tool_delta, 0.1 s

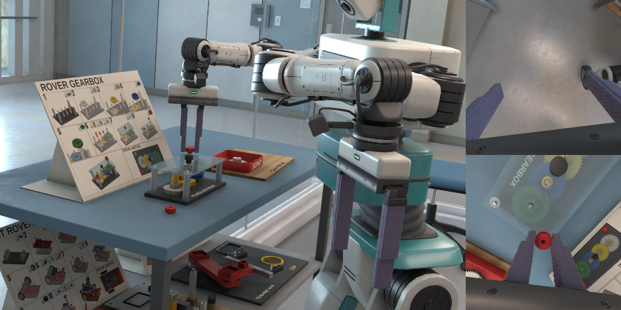R -83 408 1757, 0 100 0, -100 0 -7, 24. L 211 357 911, 0 100 0, -26 0 96, 128. Base. Camera 1351, 2 23 97, 100 -8 0

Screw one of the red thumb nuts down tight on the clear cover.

R500500500500500534515 L500500500 B500500500
